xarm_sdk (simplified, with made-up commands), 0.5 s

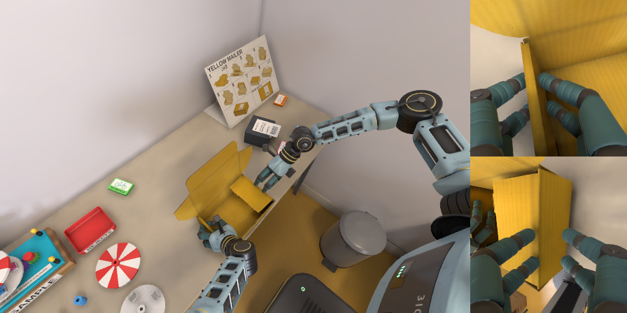R 510 -140 872, 17 53 -83, 1 -84 -54, 29, tips 19 -22 131, 19 23 131, -19 23 131, -19 -19 129. L 552 88 821, 73 -14 -67, -25 -97 -7, 4, tips 19 -5 126, 19 -26 129, -19 -16 131, -19 3 128. Base. Camera 331 249 1595, 38 -46 -80, -75 -66 3
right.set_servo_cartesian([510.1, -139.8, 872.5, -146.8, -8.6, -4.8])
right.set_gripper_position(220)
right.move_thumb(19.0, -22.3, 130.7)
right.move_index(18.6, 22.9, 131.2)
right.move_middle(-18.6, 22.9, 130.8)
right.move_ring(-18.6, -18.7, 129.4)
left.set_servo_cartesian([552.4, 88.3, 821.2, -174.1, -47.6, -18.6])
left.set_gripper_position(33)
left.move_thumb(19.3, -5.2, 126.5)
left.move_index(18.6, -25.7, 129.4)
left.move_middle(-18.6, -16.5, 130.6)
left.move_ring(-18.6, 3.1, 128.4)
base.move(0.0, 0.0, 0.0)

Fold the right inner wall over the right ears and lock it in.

right.set_servo_cartesian([508.6, -142.8, 868.1, -135.8, -5.8, -7.6])
right.set_gripper_position(215)
right.move_thumb(19.1, -22.8, 131.5)
right.move_index(18.6, 22.0, 130.7)
right.move_middle(-18.6, 23.2, 131.1)
right.move_ring(-18.6, -63.7, 128.4)
left.set_servo_cartesian([551.7, 83.0, 814.1, -175.3, -47.6, -18.5])
left.set_gripper_position(0)
left.move_thumb(18.9, -17.7, 117.4)
left.move_index(18.6, -0.4, 120.3)
left.move_middle(-18.6, 18.9, 110.6)
left.move_ring(-18.6, -22.7, 110.1)
base.move(0.1, 0.1, 0.0)
